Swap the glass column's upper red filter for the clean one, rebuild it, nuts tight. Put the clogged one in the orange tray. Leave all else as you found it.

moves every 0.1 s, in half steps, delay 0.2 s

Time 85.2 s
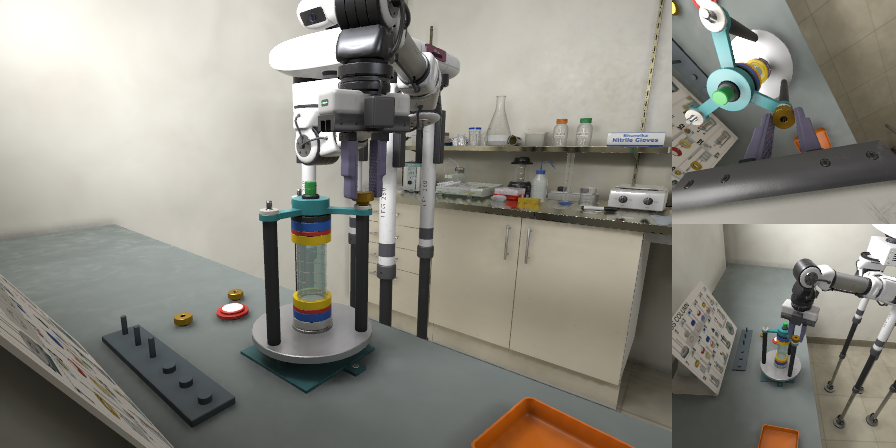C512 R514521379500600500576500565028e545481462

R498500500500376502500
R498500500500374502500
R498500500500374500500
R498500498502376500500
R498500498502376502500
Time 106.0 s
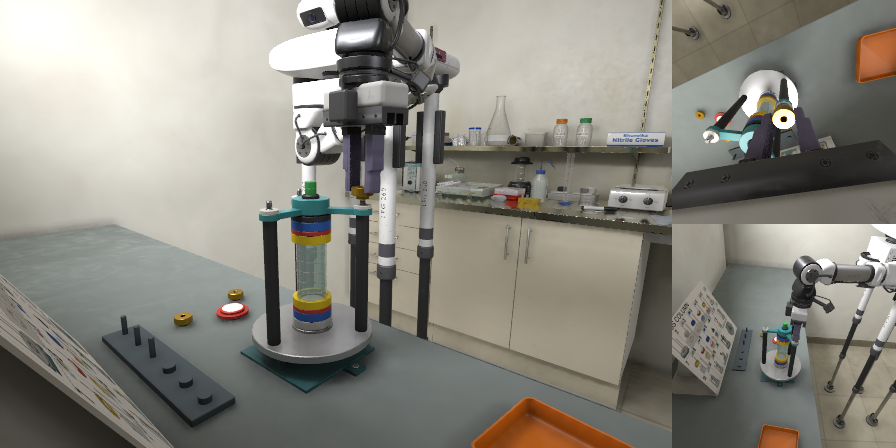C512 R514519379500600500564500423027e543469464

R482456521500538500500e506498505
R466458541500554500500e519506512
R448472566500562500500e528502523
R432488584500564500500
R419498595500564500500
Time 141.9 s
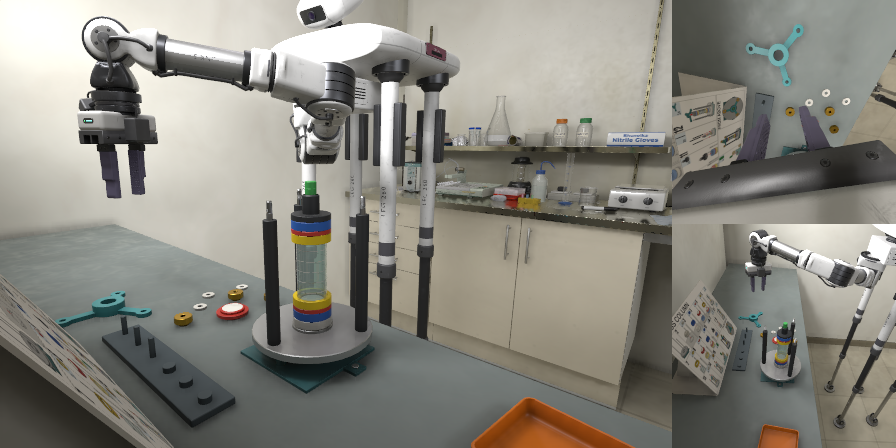C512 R422521408500600500527500596040e506476444

R618472460500496500500
R620482458
R622492458500498500500
R622496458500496500500
R622500458
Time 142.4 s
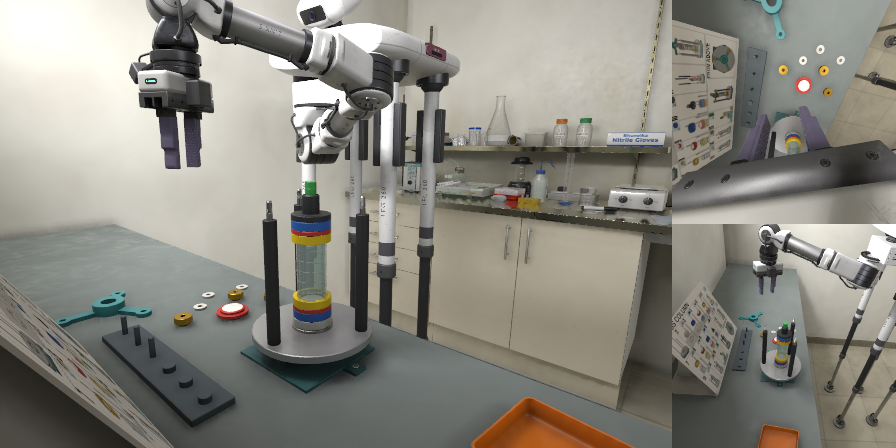C512 R452512398500600500525500597040e525474451

R620500458500496498500
R618500458
R614502460500496500500
R595510468
R570520476500496498500
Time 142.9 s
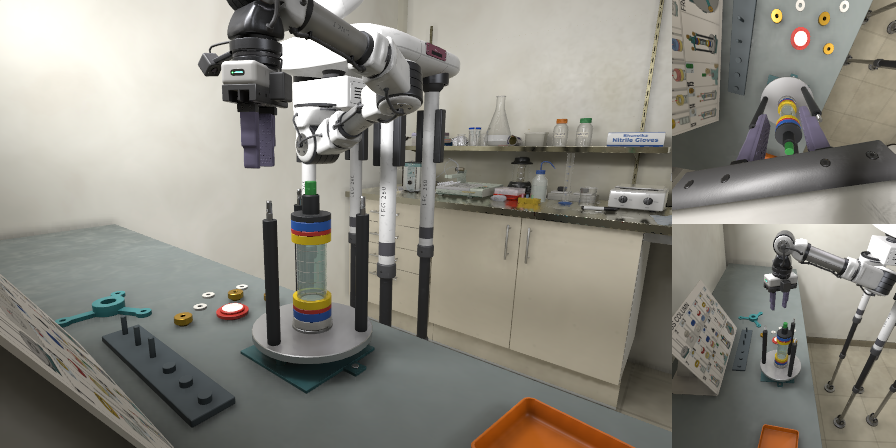C512 R484512387500600500522500597040e537476457

R537540487
R514558495
R502560498
R498546500
R498526500
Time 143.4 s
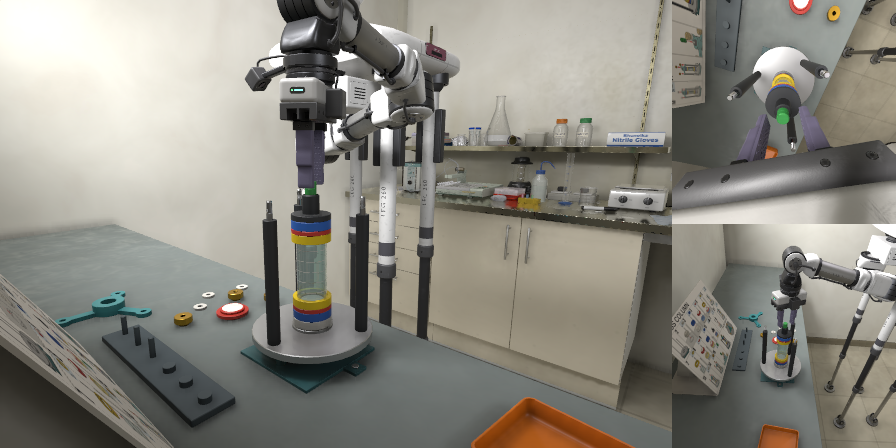C512 R497521383500600501520499598040e542482458

hold
hold
hold
R500500500500500500474
hold
hold
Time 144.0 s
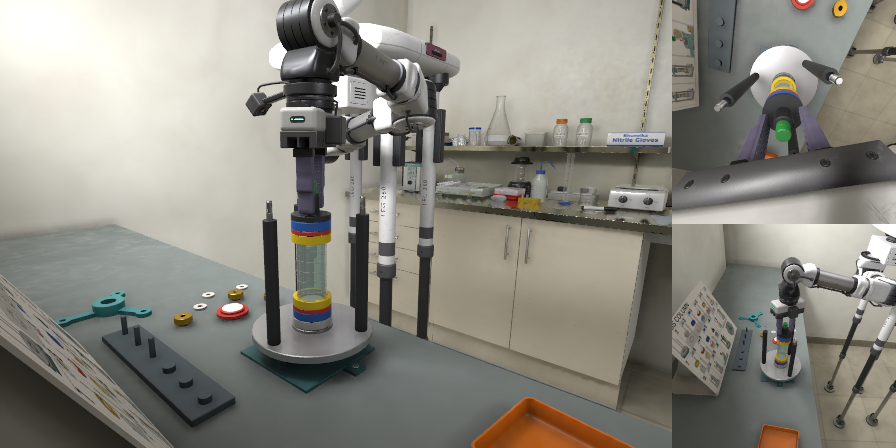C512 R496526383500600500520500598040e543484458

hold
hold
hold
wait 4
R500482500
R500462500
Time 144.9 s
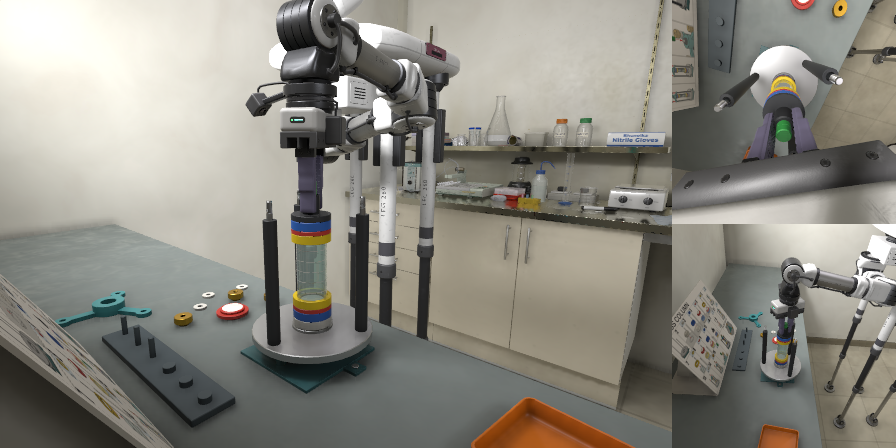C512 R496526383500600500520500598023e543484458

R500440502
R496432504
R477442514
R453464528
R428484546
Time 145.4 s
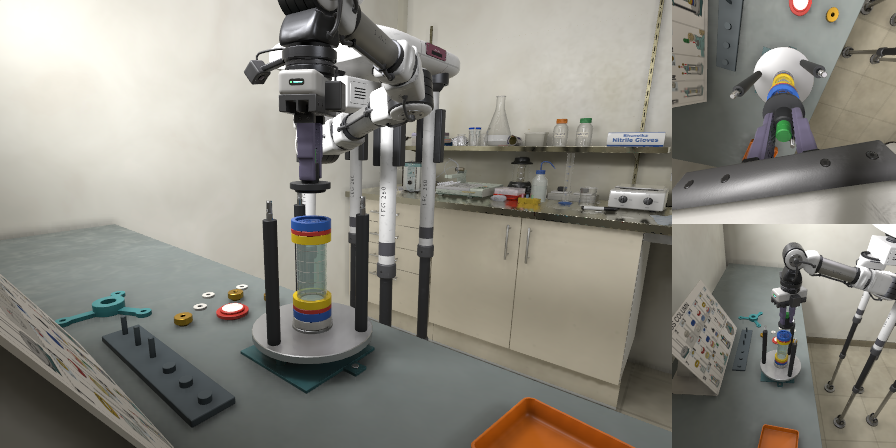C512 R495513384500600500520500598023e540477458

R411494558
R400500566
R396502567
R394504567
R396508565
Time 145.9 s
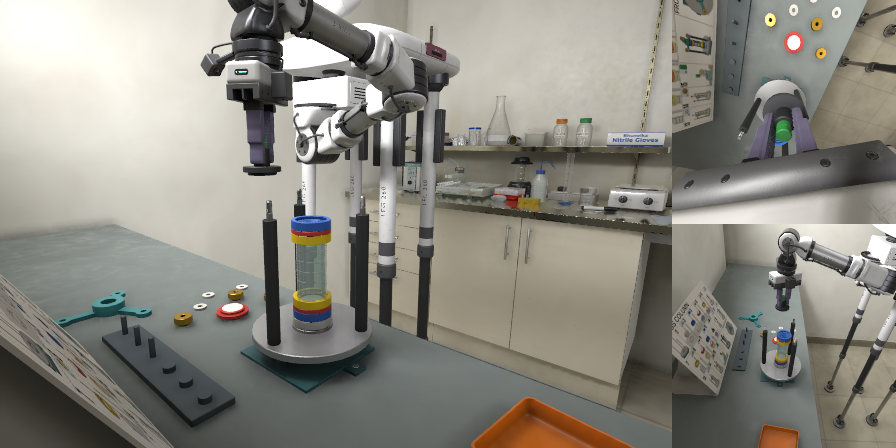C512 R472511399501600500520500598023e536474457

R398518565
R398528563
R402542562
R409552558
R417566553
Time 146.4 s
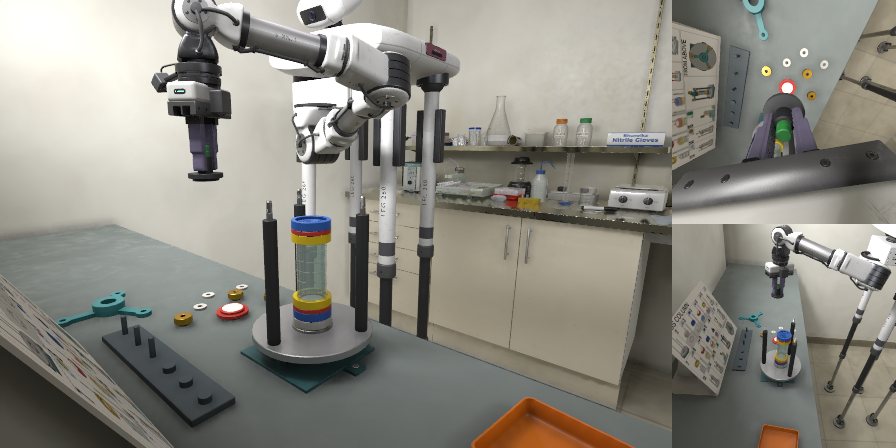C512 R445517415501600500520500598023e526473452

R426576546
R436590539
R447600534
R458610526
R468616519
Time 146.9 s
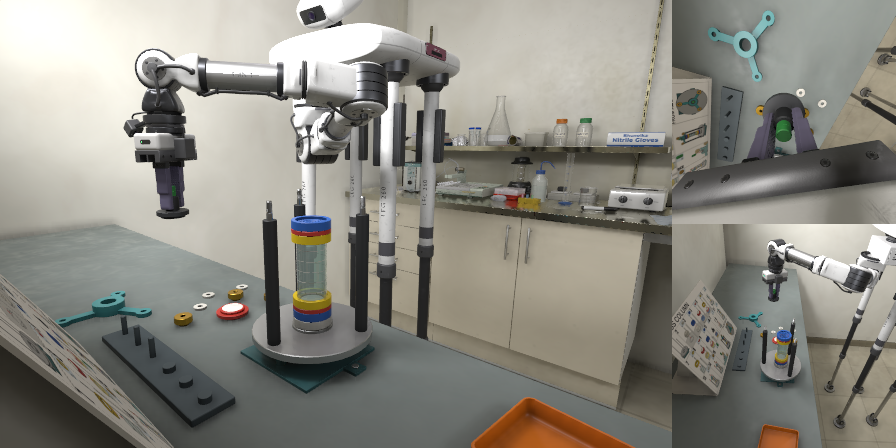C512 R427538427501600500520500598023e515481445

R477618514
R485614509
R494598503
R498576500
R500550500
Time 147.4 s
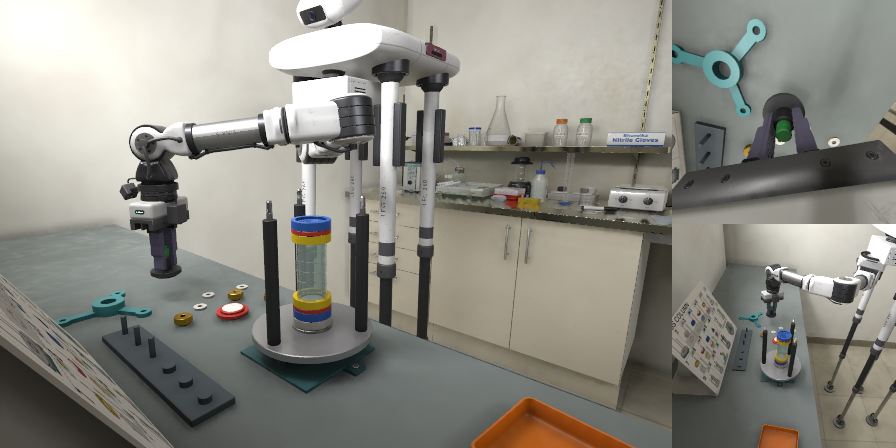C512 R421567430501600500520499598023e509494441

R500530500
R500514500
hold
hold
R500500500
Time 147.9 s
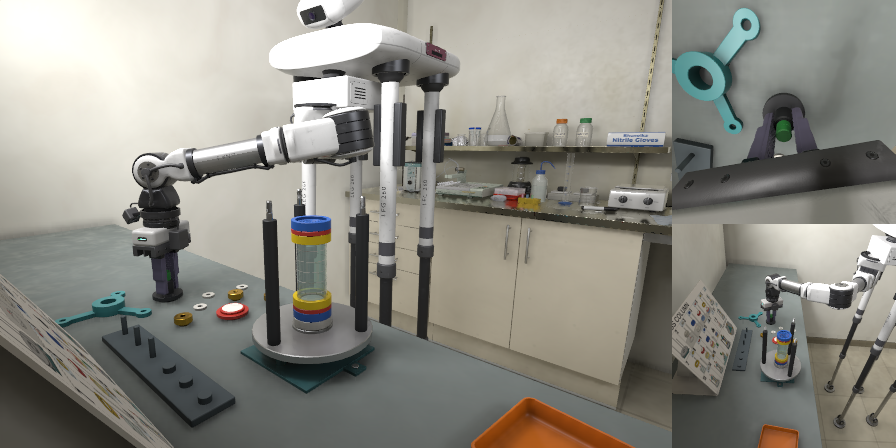C512 R421575430500600500520500598023e509498441

hold
hold
hold
R500500500500500500518
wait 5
R500492498
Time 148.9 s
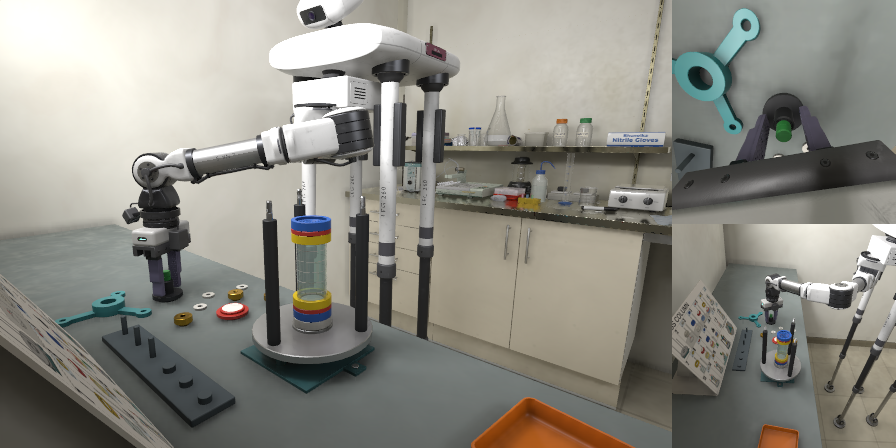C512 R421575430500600500520500598041e509498441

R500472498
R502444500500500500527
R502412500
R504388498
R510376495
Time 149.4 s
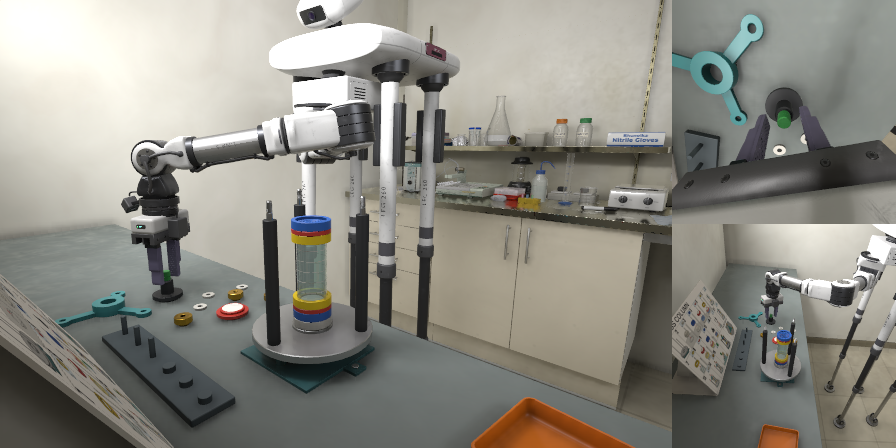C512 R421564430500600500520500598041e510492441

R521376488500500500500
R536382477
R549392468
R564408461
R574422452
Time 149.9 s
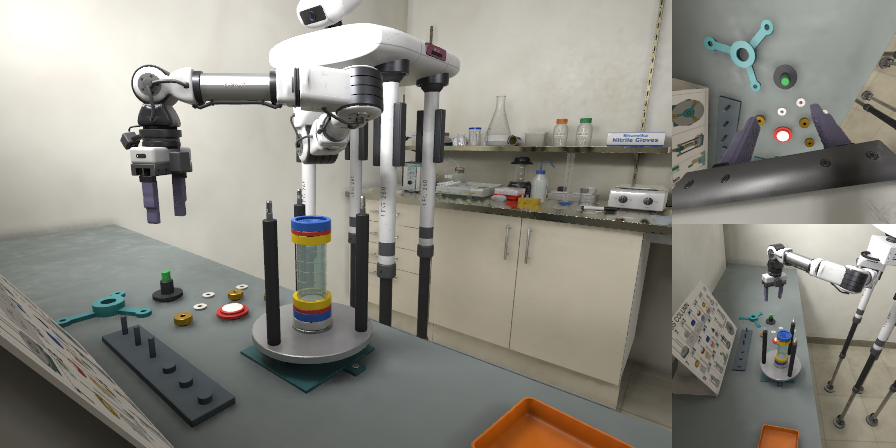C512 R428533426500600500520500598068e516478446

R589438443
R600450436
R606464433
R606476431
R609490429
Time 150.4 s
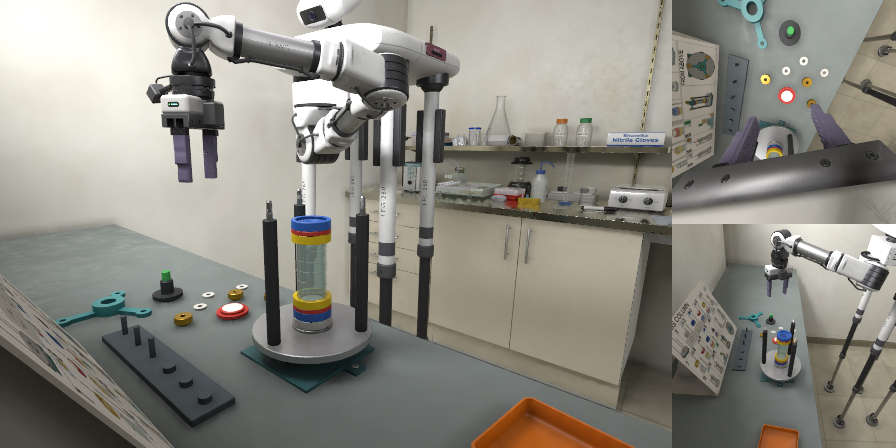C512 R452517411500600500520500598068e530474454

R611496429
R611500429
R608500431
R606502433
R594506440
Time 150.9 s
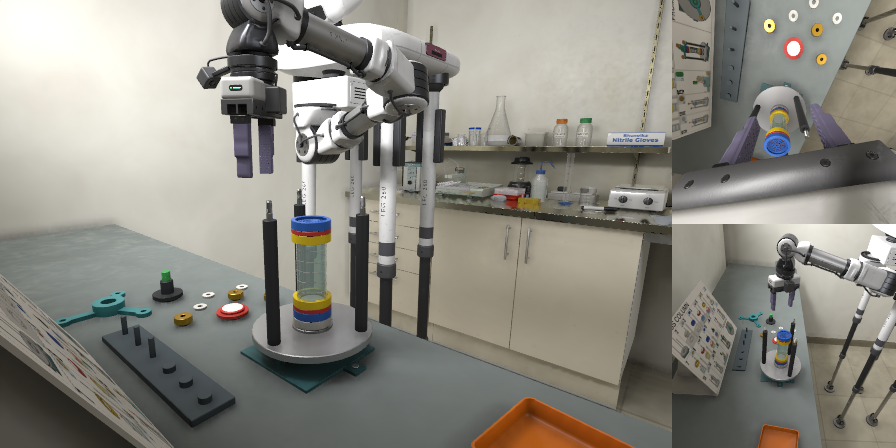C512 R480515393500600501520499598068e539476458

R570518456
R540536473
R517558487
R505566494498500500500
R500558498
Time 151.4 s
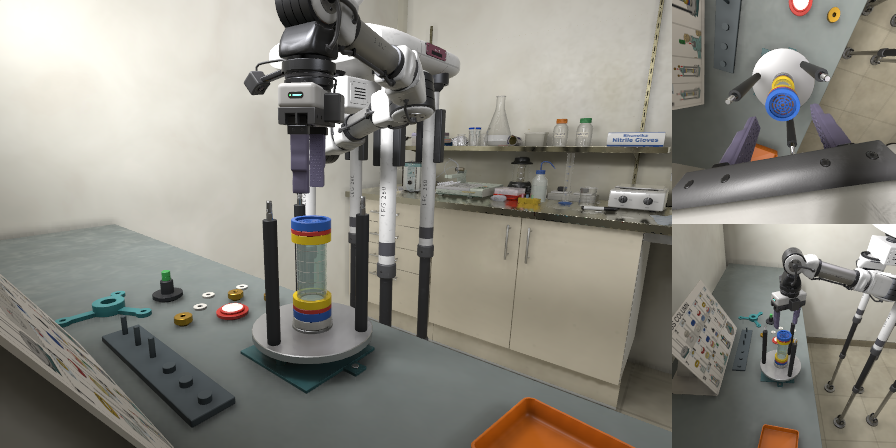C512 R496522383500600501520499598068e542481459

R498538500
R500518502
hold
R500500500
hold
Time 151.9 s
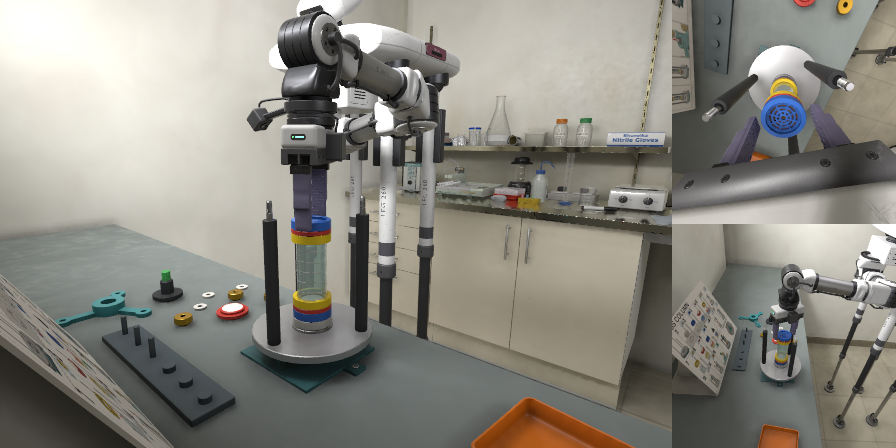C512 R496531383500600500520500598068e544485459

R498500500500500500478
hold
hold
hold
hold
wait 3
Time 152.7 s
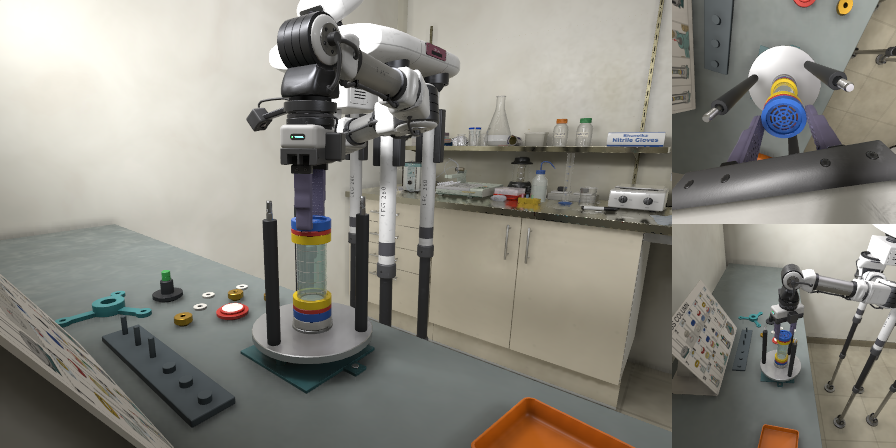C512 R496531383500600500520500598055e544485459

R500482500
R500460500
R500438500
R498428504
R482438519
R464458539
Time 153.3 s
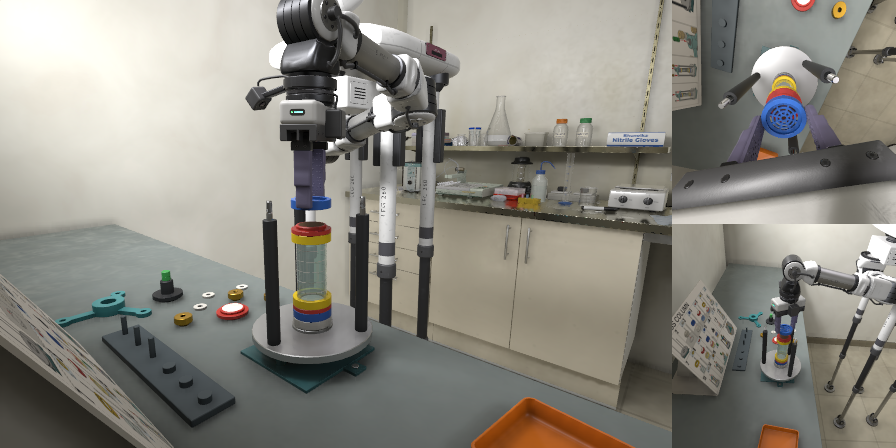C512 R496520383500600500520500598055e542480459

R442480561
R427494580
R416500591
R414500593
R412502593
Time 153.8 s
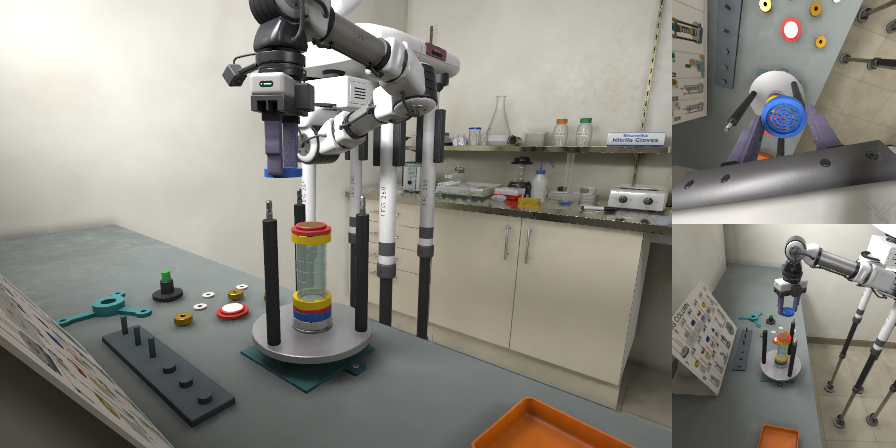C512 R481514400500600499520501598055e543475462

R412506593
R412514593
R412522593
R416536589
R420548585
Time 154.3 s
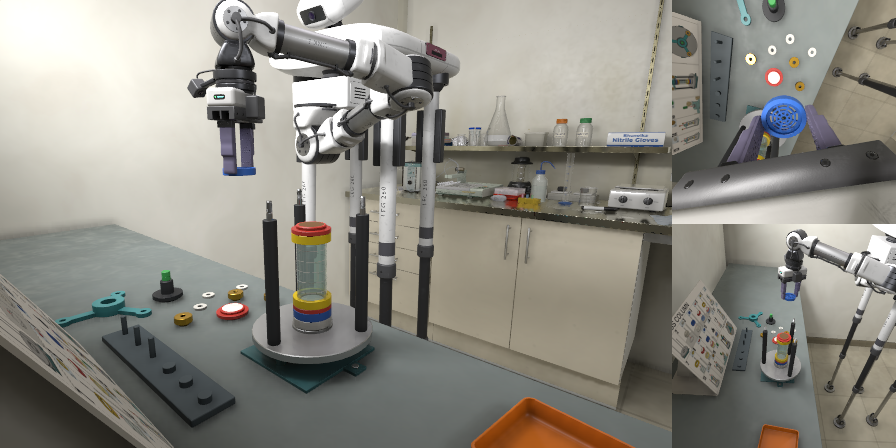C512 R458517423500600499520501598055e539472460

R427562576
R434574569
R443590559
R451602550
R462612539
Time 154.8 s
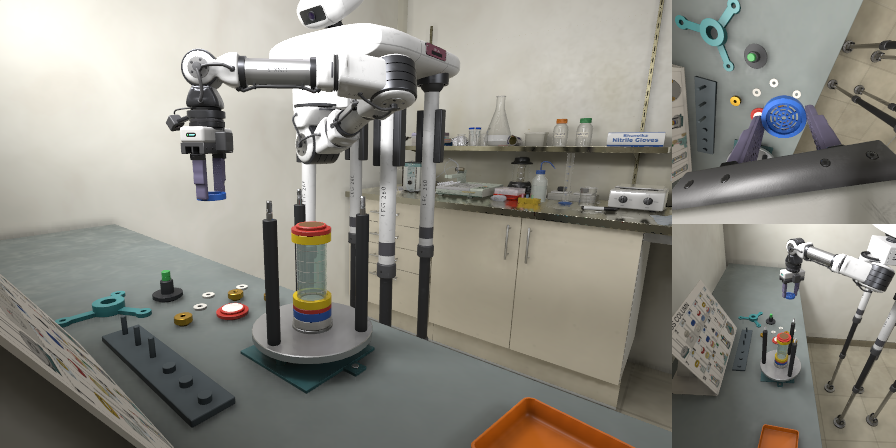C512 R440534443500600500520500598055e529475453

R471616530
R480620520
R487618513
R493602507
R498582502
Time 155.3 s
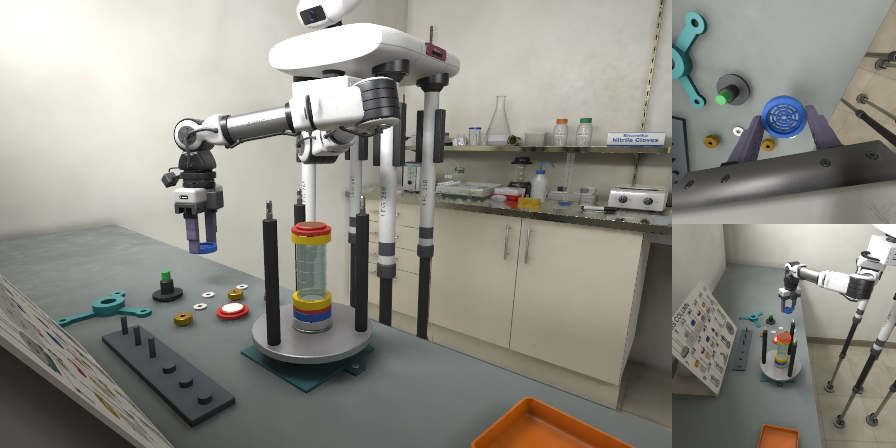C512 R433565450500600500520500598055e521488446

R500554500
R500532500
R500514500
hold
hold
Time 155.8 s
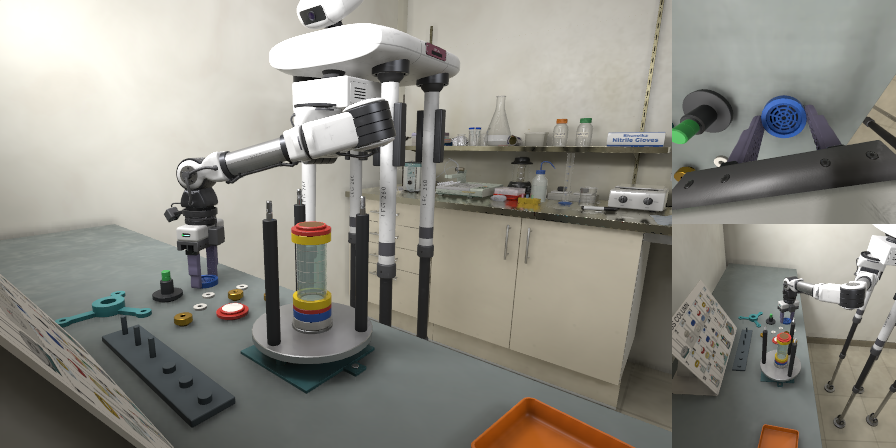C512 R432578450500600500520500598055e519494444

R500500500
hold
hold
hold
R500500500500500500513
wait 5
R500492500
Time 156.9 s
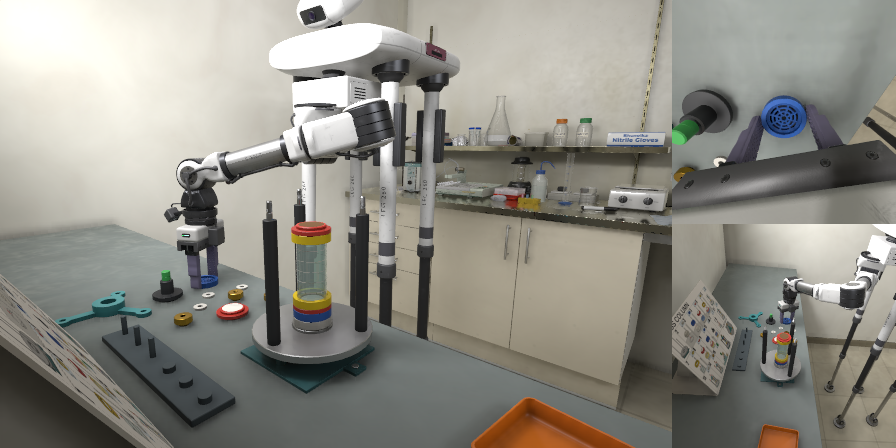C512 R432578451500600500520500598068e519494444

R500474500
R502448498
R504418496
R507394493
R513382487
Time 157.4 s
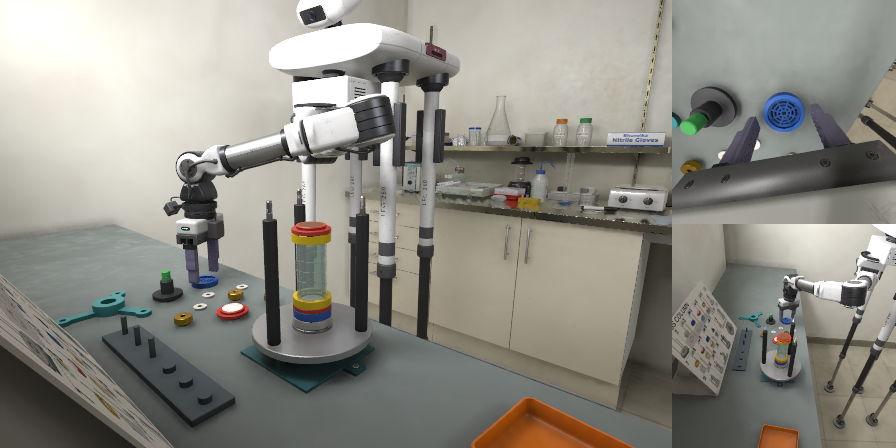C512 R433570450500600500520500598068e521488445

R520380480
R529384470
R538392461
R546402452
R555410443
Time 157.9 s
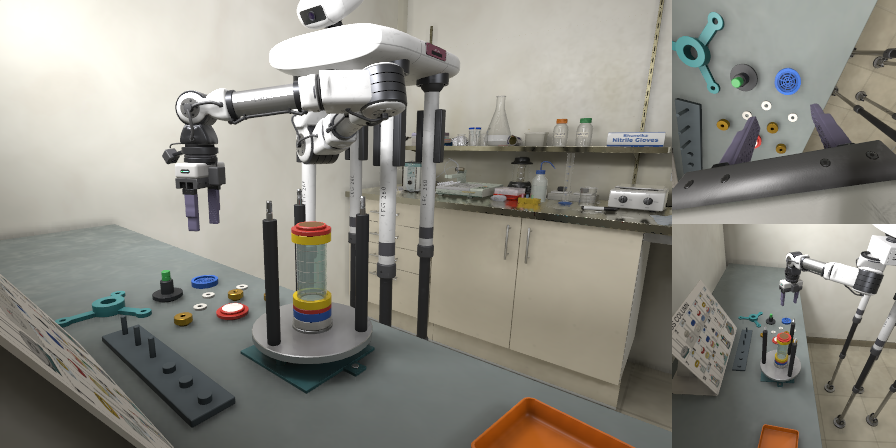C512 R437540445500600500520500598068e529475453

R564424433
R571438426
R575452418
R580464411
R584476409
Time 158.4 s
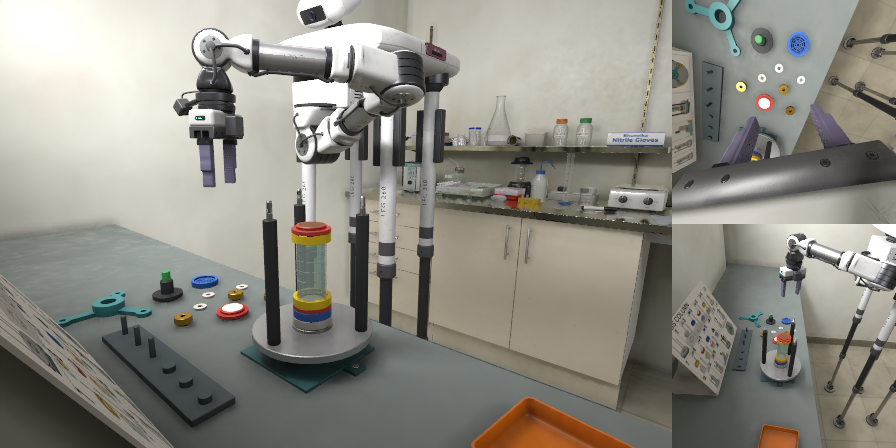C512 R453520429499600500520500598068e538471460

R586486409
R586494407
R586500407
R586502407
R584502411
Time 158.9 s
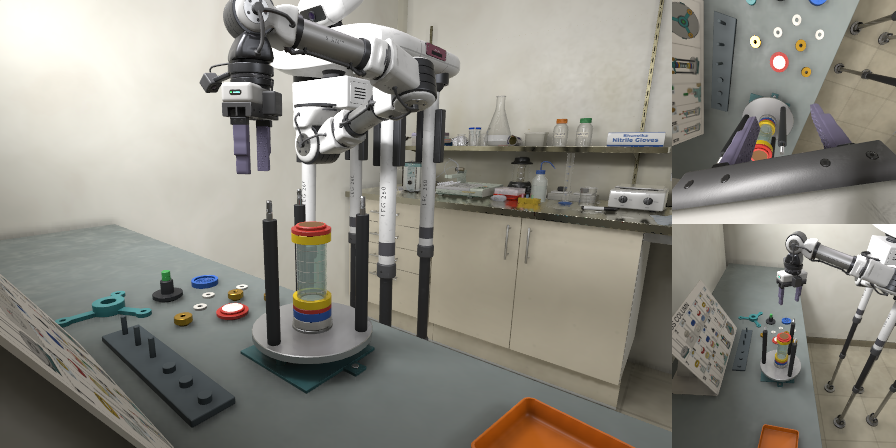C512 R475515405500600500520500598068e543475462

R575502418
R560512433
R538530455
R518550475
R505566490
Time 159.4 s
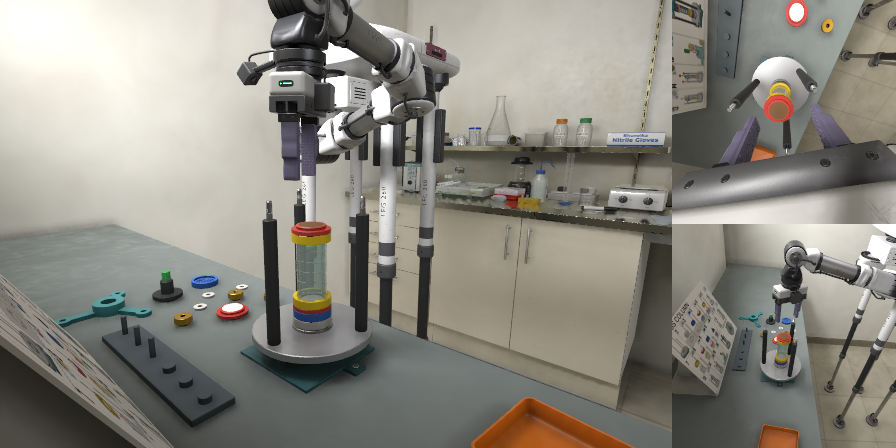C512 R495517385500600500520500598068e541478459

R502570498
R500558500
R500538500
R498516500
hold
